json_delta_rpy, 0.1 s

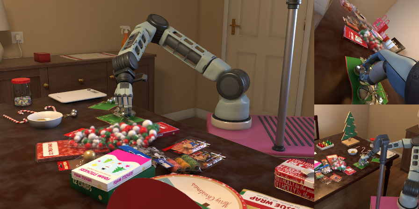R 682 350 22, -3 19 -98, -15 97 20, 17, tips 11 24 104, 20 52 105, 7 54 105, -9 36 47, -18 36 43. Camera 441 1573 387, 10 -96 -26, -99 -11 1

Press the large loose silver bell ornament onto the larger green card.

{"arm": {"grip": 0.05, "thumb": {"thumb_x": -0.8, "thumb_y": -9.2, "thumb_z": 2.1}, "index": {"index_x": -0.1, "index_y": 4.0, "index_z": 1.0}, "middle": {"middle_x": 0.9, "middle_y": 5.1, "middle_z": 1.2}}}
